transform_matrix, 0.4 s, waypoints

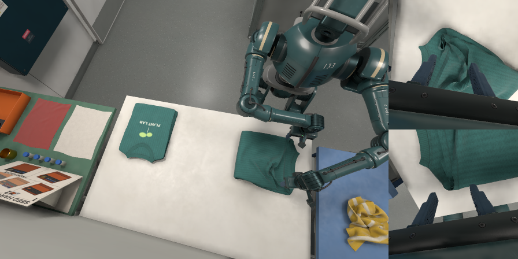R 309 114 901, 0 0 -100, 17 -99 0, 59. L 556 145 911, 0 0 -100, 37 -93 0, 60. Base. Camera 784 -199 1886, -30 -19 -93, -40 92 -6
right matrix: 0.985 0.171 0.003 0.309 0.171 -0.985 0.000 0.114 0.003 0.001 -1.000 0.901; gripper: 0.059
left matrix: 0.930 0.368 0.000 0.556 0.368 -0.930 -0.002 0.145 -0.001 0.002 -1.000 0.911; gripper: 0.060
base: 0.000 0.000 0.000

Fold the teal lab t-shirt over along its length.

right matrix: 0.985 0.171 0.004 0.313 0.171 -0.985 0.001 0.112 0.004 0.000 -1.000 0.859
left matrix: 0.646 0.763 0.002 0.535 0.763 -0.646 -0.001 0.114 0.000 0.002 -1.000 0.883
